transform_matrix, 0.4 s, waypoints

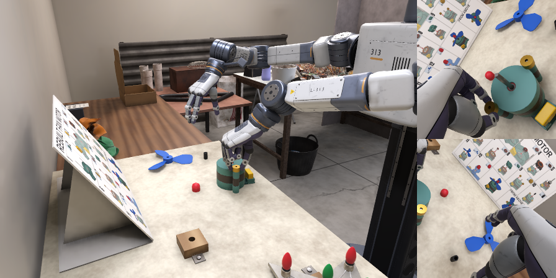R 581 -290 161, 1 1 -100, 94 34 1, 96, tips 15 -10 124, 23 104 125, 7 105 126, -10 40 66, -21 38 59. L 589 -58 83, 0 1 -100, -86 51 0, 7, tips 16 -31 124, 15 -62 126, 7 -44 67, -10 -40 60, -21 -40 54. Base. Camera 942 578 462, -36 -85 -38, -92 40 -2
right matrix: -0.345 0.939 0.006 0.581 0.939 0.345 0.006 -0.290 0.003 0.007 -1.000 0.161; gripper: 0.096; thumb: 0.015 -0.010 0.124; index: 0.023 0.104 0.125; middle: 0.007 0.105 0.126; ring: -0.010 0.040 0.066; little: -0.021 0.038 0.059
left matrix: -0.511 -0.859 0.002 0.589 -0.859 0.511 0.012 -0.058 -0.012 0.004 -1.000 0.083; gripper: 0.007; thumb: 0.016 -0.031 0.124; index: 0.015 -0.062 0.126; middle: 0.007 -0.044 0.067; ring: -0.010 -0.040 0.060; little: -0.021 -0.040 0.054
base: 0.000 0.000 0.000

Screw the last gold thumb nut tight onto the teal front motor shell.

right matrix: -0.345 0.939 0.006 0.581 0.939 0.345 0.005 -0.289 0.003 0.007 -1.000 0.162; thumb: 0.015 -0.010 0.123
left matrix: -0.706 -0.709 -0.003 0.589 -0.709 0.706 0.008 -0.056 -0.004 0.008 -1.000 0.083; gripper: 0.000; thumb: 0.016 -0.032 0.124; index: 0.016 -0.060 0.125
base: -0.001 0.000 0.000
